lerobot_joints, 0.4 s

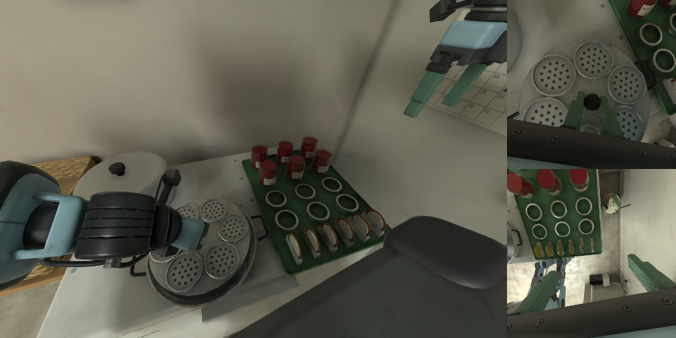R joints 38 118 9 104 123 -104 17, 336 -482 361, 0 0 -100, 0 -100 0, 110. L joints 137 22 -115 126 -112 52 71, 419 0 119, 35 -33 -88, -68 -73 0, 23. Torso joints 431. Base. Camera 177 -34 496, 67 -30 -68, -41 -91 0
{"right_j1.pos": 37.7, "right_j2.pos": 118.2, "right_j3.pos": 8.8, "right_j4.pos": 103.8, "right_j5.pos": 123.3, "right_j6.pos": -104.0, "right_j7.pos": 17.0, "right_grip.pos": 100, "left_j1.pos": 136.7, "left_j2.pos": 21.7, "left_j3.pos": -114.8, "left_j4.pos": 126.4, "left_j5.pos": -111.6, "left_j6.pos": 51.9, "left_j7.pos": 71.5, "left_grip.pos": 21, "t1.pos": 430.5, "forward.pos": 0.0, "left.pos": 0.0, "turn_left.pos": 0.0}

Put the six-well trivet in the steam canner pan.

{"right_j1.pos": 37.7, "right_j2.pos": 118.2, "right_j3.pos": 8.8, "right_j4.pos": 103.8, "right_j5.pos": 123.3, "right_j6.pos": -104.0, "right_j7.pos": 17.0, "right_grip.pos": 100, "left_j1.pos": 133.9, "left_j2.pos": 20.7, "left_j3.pos": -117.0, "left_j4.pos": 126.1, "left_j5.pos": -116.9, "left_j6.pos": 51.3, "left_j7.pos": 74.3, "left_grip.pos": 0, "t1.pos": 430.4, "forward.pos": 0.1, "left.pos": 0.1, "turn_left.pos": 0.0}
